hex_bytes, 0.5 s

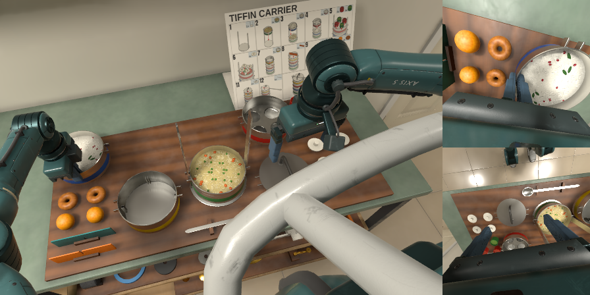R 155 494 330, 0 100 0, -94 0 -35, 110. L -397 679 368, 1 100 0, -23 0 97, 6. Base. Camera 748, -1 83 55, 100 2 0

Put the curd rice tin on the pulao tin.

8008008008008008000007DA7EB72B7F68047F1FF9800800800
